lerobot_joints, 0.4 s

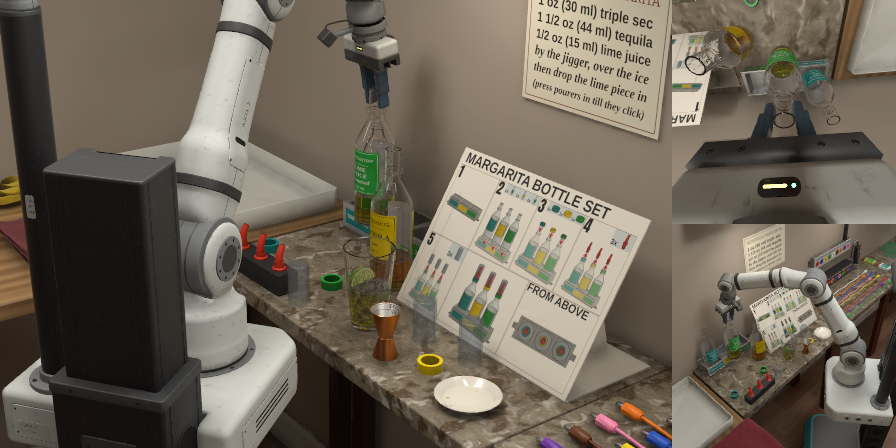R joints 7 25 78 -5 68 31, 660 -94 321, 14 -9 -99, 60 80 1, 28. Torso joints 498. Base. Camera -1195 -641 865, 88 30 -38, 32 -95 0
{"j1.pos": 7.3, "j2.pos": 25.4, "j3.pos": 78.5, "j4.pos": -4.7, "j5.pos": 67.8, "j6.pos": 31.5, "grip.pos": 26, "t1.pos": 497.5, "forward.pos": 0.0, "left.pos": 0.0, "turn_left.pos": 0.0}

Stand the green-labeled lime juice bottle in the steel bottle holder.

{"j1.pos": 17.1, "j2.pos": 29.5, "j3.pos": 71.7, "j4.pos": -3.2, "j5.pos": 69.5, "j6.pos": 21.3, "grip.pos": 0, "t1.pos": 497.8, "forward.pos": -0.3, "left.pos": 0.0, "turn_left.pos": 0.0}
